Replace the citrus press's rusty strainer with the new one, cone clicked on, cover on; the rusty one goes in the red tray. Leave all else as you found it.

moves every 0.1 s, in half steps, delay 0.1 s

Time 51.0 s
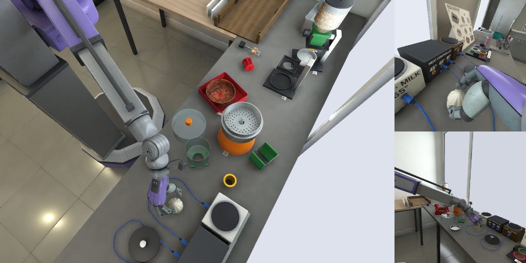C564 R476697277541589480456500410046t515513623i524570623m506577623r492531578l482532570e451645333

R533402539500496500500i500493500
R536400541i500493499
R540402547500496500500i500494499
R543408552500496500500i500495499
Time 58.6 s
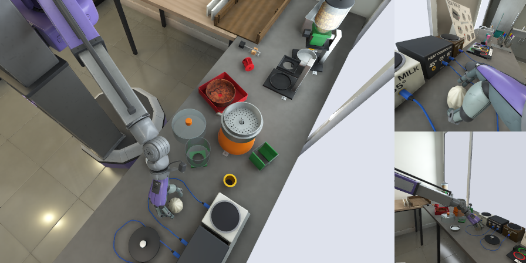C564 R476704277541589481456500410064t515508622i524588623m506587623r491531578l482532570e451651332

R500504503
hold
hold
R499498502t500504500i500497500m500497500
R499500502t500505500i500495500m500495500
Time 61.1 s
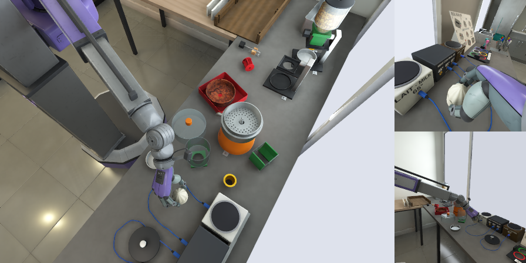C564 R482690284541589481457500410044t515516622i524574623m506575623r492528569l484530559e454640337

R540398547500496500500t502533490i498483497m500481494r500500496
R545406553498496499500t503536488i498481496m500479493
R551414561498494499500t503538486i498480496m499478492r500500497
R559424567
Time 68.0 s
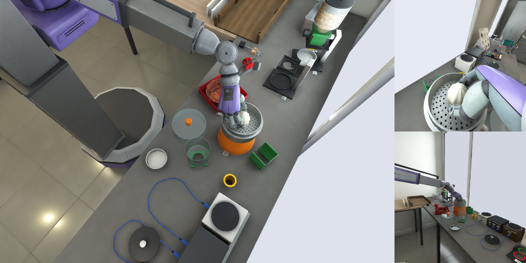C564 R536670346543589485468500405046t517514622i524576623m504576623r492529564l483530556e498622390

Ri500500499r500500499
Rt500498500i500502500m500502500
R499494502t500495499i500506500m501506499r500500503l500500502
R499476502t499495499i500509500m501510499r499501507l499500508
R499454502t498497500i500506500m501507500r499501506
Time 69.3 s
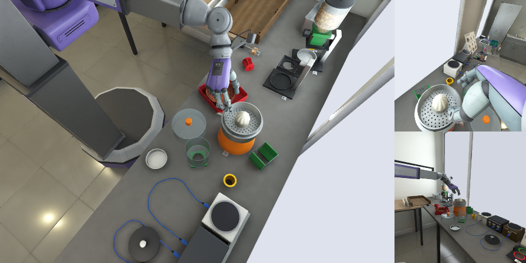C564 R523647352541589480455500410059t515511622i524584623m506585623r491531577l482532569e488602397

R410524544500526500500
R421546539499526502500
R432566535499526502500
R441578530502524501500
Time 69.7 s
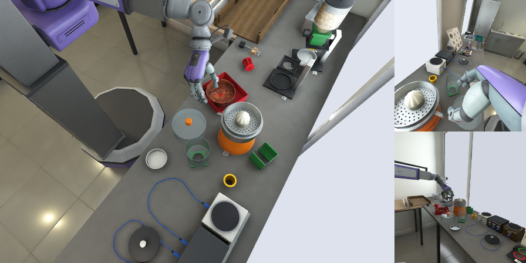C564 R505651360537589473441500419059t515511622i524584623m506585623r491531578l482532570e476605406

R450588524502522501500
R458586521502520501500
R468578518500516503500
R473564515502512501500
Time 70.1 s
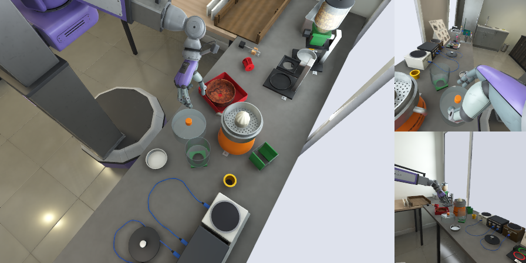C564 R494668365532589468429500430059t515511622i524584623m506585623r491531578l482532570e472619411

R485538509500506500500
hold
R499500502
hold
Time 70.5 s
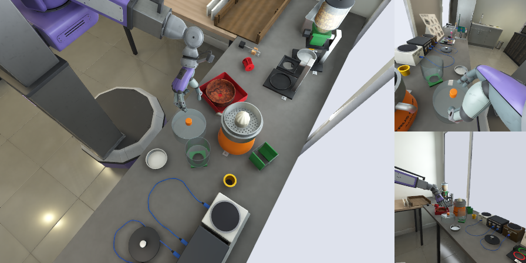C564 R491677367531589466425500434059t515511622i524584623m506585623r491531578l482532570e471626412

hold
R490512480t500503500i500496500m500497500
R482528461t500506500i500495500m500493500
R480542451t500509500i500495500m500490500
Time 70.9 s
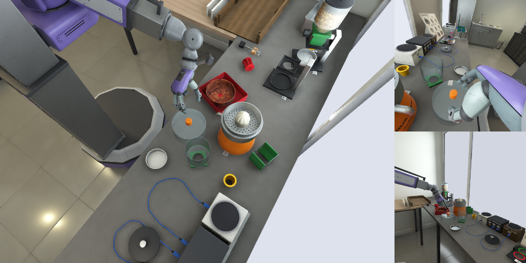C564 R489679364530589466425500434056t515512622i524582623m506583623r491531578l482532570e471627411

R482546458t500508500i500495500m500495500
R488548473i500495500m500495500
R496540489t500498500i500495500m500498500
R498532499t500498500
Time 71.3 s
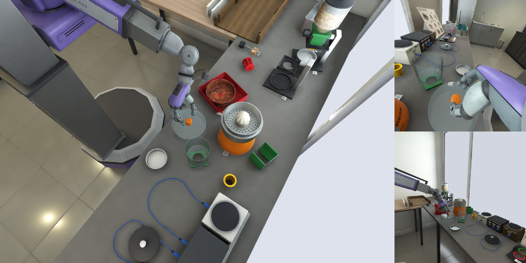C564 R486688357530589466425500434040t515520622i524576623m506575623r491531578l482532570e468635404

R499524502t499500500
R499514502t500499500
Rt500505499i500497499m500497499r500500498l500500499
Rt500501500i500501500m501500500r500500499l500500501
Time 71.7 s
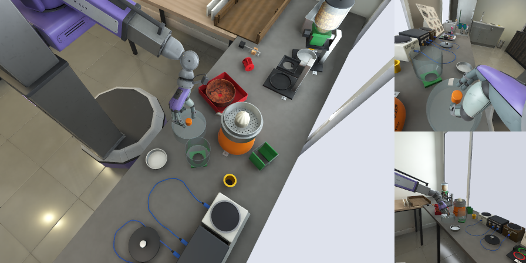C564 R486693357530589466425500434037t515520622i524572623m506573622r491531578l482532570e469640403

Rt500503500i500499500m500499500l500500501
Rt500507499i500497500m500497500r500499498l501500499
R500500503t500502500i500499500m500498500r500500501l501500500
Rt500504500i500496500m500496500
R500502500t500502501m500496501r500500501
R500500500
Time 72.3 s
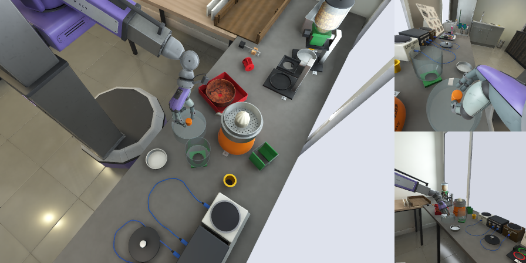C564 R486693357530589466425500434031t515524621i524571623m506571622r492531578l482532570e469640404

Rt500504500i500496500m500496500
Rt500499500m500494500
Ri500496500m500494500
Ri500496500m500495500
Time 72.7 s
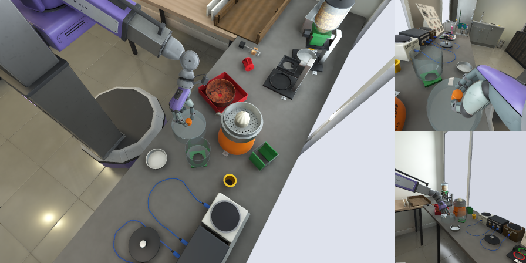C564 R487693357530589466425500434024t515527622i524566623m506565623r492531578l482532570e469640403

Ri500496500m500501500
Ri500496500
Ri500496499
Rt500502500i500499500m500498500
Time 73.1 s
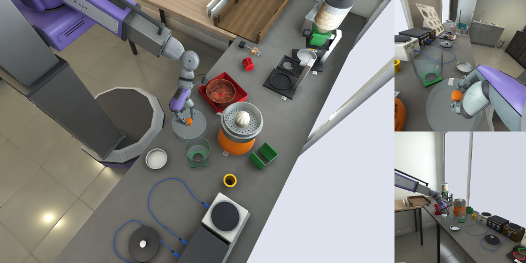C564 R486693357530589466425500434024t515524622i524562623m506564623r492531578l482532570e469640403

Rt501510498i499496499m500494498r500500498l500500499
Rt501513497i499495499m500492498r500499496l501499496
Rl502499496
Rt501515495i499493498m499493497r500499496l502500496
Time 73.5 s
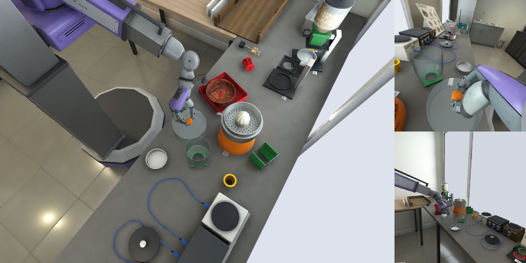C564 R487693357530589466425500434020t515526622i524561623m507561623r492531576l482532568e469640403

Rt501517495i498492498m499492497r500499496l502500496
R499486502r500499496l501499496
R499466502500498500500r500499496l501499496
R499442502500494500500t502518494i499491498m500492496r500499496l500499496
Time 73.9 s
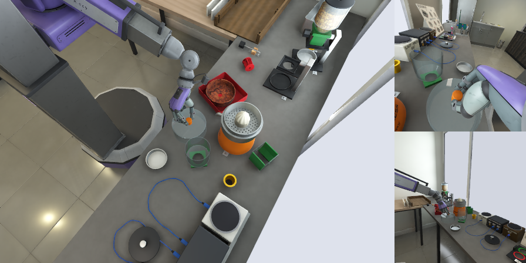C564 R486692357530589466425500434019t515527622i523561623m506561623r492530572l484531563e469639404

R497420500500490500500r500499496
R498404499500488500500t503520493i499490497m500490495r500499496l500500498
R498394499500486500500t503523492i498489497m499489495r500499496l500501498
R499392502500486500500t503523491r500500496
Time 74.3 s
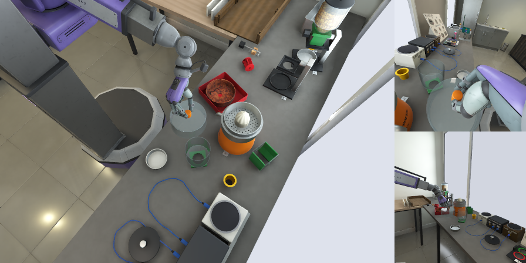C564 R486675357532589469430500429019t515527622i524560622m506561623r492528568l483530559e466627404

R499388502498484499500l500501499
R504390498498482499500r500500497
R511392496498480499500
R528400494498480499500
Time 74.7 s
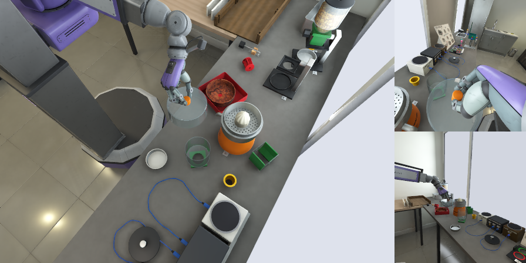C564 R487653357536589473439500421018t514527622i524560622m505561623r492528565l483531557e461608404

R550408488498482499500
R571428484498482499500
R589448481500482500500
R599470478500482500500
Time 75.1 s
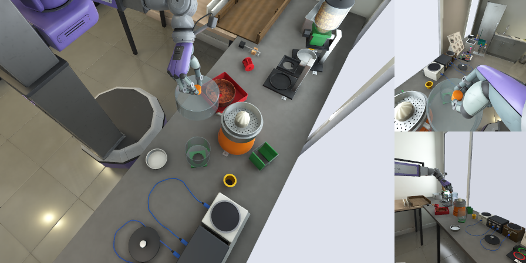C564 R498636354539589478450500413018t514527622i524560622m505561623r492528565l483531557e465593402

R604486478498482499500
R603500476498482499500
R603506476498484499500
R596512479500486497500
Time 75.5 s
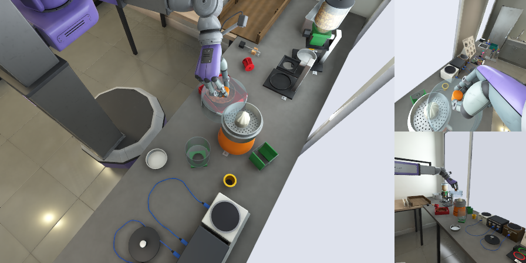C564 R520634349541590483461500408018t514527622i524560622m505561623r492528565l483531557e481591395

R585520483500488497500
R560528489
R529534495500496500500
R508536499
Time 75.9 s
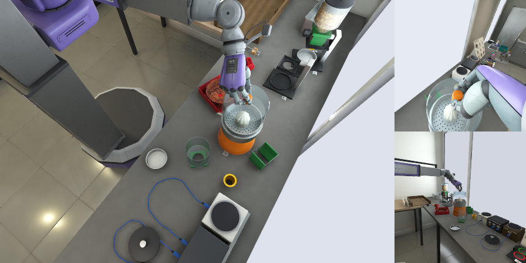C564 R535639346543589485467500406018t514527622i524560622m505561623r492528565l483531557e496594390

R499532502
R498520503
R498508503
hold
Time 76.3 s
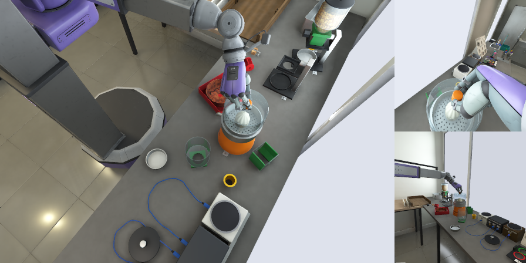C564 R536645346543589486468500405018t514527622i524560622m505561623r492528565l483531557e497600390

hold
hold
R500504500
R502514501499500502500
R502518501
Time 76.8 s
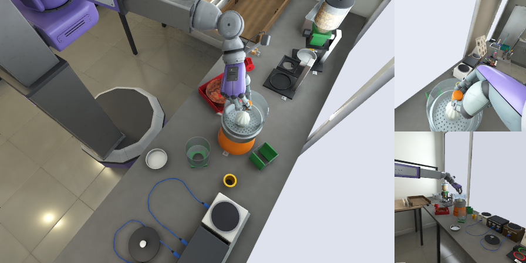C564 R536646345543589486468500405018t514527622i524560622m505561623r492528565l483531557e497601390

R499518502
R497516500
R499514502
R499512502
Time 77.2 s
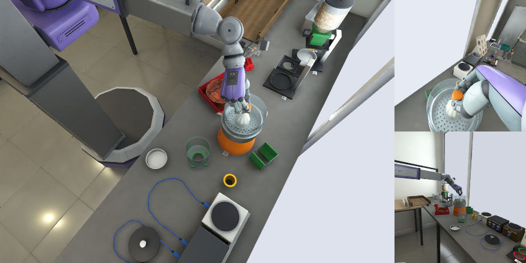C564 R536651345542590485468499405018t514527622i524560622m505561623r492528565l483531557e498604390

R498510503
R498508503
R499508502
R499504502
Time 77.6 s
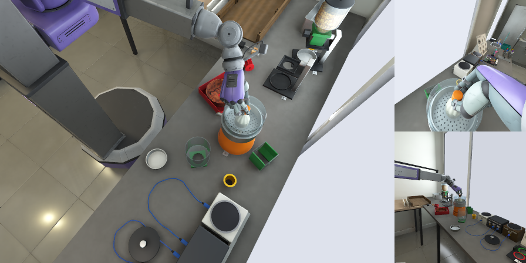C564 R536653345542590485468499405018t514527622i524560622m505561623r492528565l483531557e498607390

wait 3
R499500502t501512497i499494499m500495498
R499502502t500499500i500501500m500500501r500500499
Rm500501500r499500500
Ri500501500r499500500
Rt500500499m500501499r500500499
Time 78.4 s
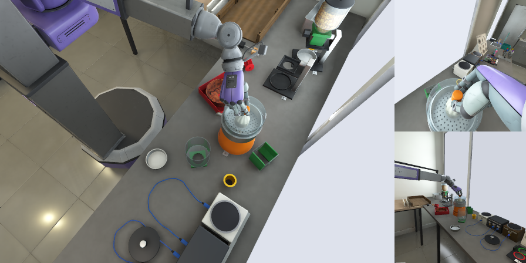C564 R536654345542590485468499405022t515525622i524562623m505562623r492528565l483531557e498608390

Rt500499500i500501500m500501500r501500500
Rt500496500i500506501m500506500
R499494502t500492500i500510500m500511500r500501506l499501504
R499474502t500491500i500513500m500516500l499500506
R493448502t500490501i500513500m501514500r499502510l500500510
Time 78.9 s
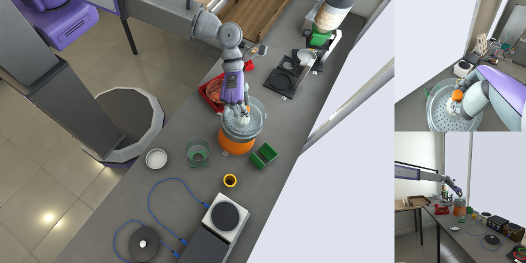C564 R536654345542590485468500405031t515522622i524567623m505568623r493528566l483531558e498608390

R475430509t500490500i500513499m501511500r499502508l500501507
R452424516t500489500i500512499m501509500r499502506l500501506
R436426523t501489500i500511499m500510500l500500504
R429432526t500489500i500511499m500511500l500500503
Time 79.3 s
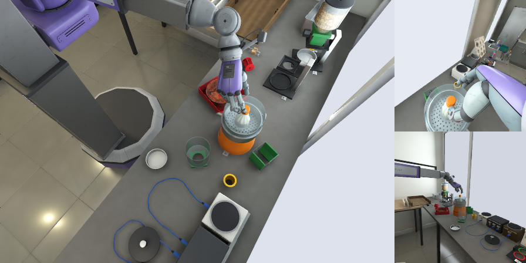C564 R532642347542590485468500405059t515509622i524583623m506584623r491531577l482532567e493597391

R436444523t500489500i500511498m500511500
R447454519t500489500i500510498m500511500
R469474511t500491500i500510497m500511500
Rm500508500l500500501
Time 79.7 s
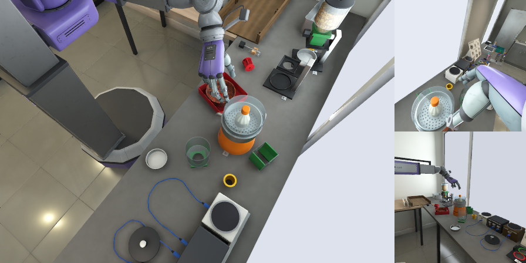C564 R519630351542589485468500405086t515496622i524597621m506597623r491531578l482532570e480588396

Rt500497500
R500500503
hold
hold
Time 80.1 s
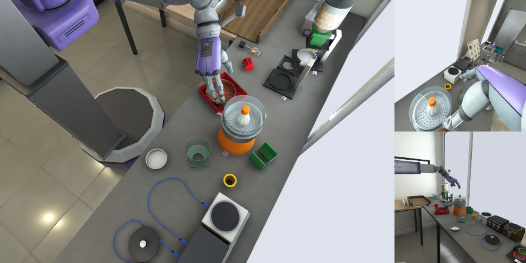C564 R517629352542590485468500405093t515490622i524603619m507605623r491531578l482532570e479587396

hold
hold
hold
hold
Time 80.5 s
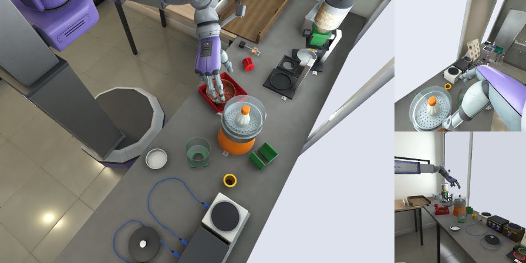C564 R517629352542590485468500405093t515490622i524603619m507605623r491531578l482532570e479587397

hold
hold
hold
hold
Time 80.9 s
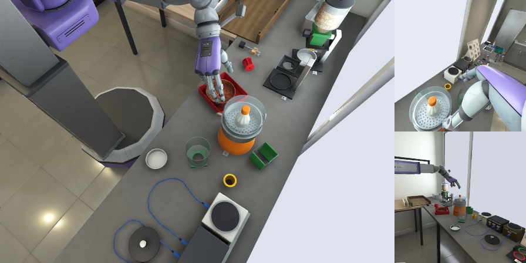C564 R517629352542590485468500405093t515490622i524603619m507605623r491531578l482532570e479587397

done
